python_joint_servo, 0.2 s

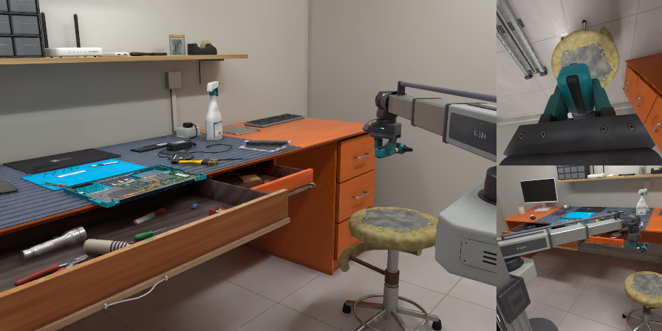R joints 46 201 207 0 -90 -133, 609 -584 796, -1 -1 -100, 100 -5 0, 40. Torso joints 509. Base. Camera -113 971 1147, 65 -72 -24, -75 -67 -2
arm.servo_j([0.805, 0.201, 0.207, -0.008, -1.569, -2.327])
arm.gripper.move(0.040)
torso.move(0.509)
base.move(0.000, 0.000, 0.000)

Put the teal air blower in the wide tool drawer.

arm.servo_j([0.740, 0.187, 0.194, -0.008, -1.572, -2.144])
arm.gripper.move(0.030)
